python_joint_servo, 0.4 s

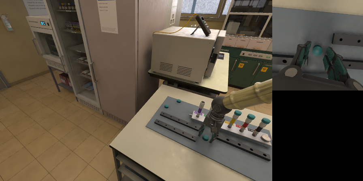R joints 137 34 11 115 -62 -37 77, 654 -338 41, 1 0 -100, 61 79 0, 50. Torso joints 654. Base. Camera 138 11 672, 82 11 -56, 13 -99 0
arm.servo_j([2.383, 0.588, 0.196, 2.010, -1.077, -0.646, 1.349])
arm.gripper.move(0.050)
torso.move(0.654)
base.move(0.000, 0.000, 0.000)

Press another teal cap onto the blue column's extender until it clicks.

arm.servo_j([2.360, 0.586, 0.196, 2.005, -1.096, -0.629, 1.363])
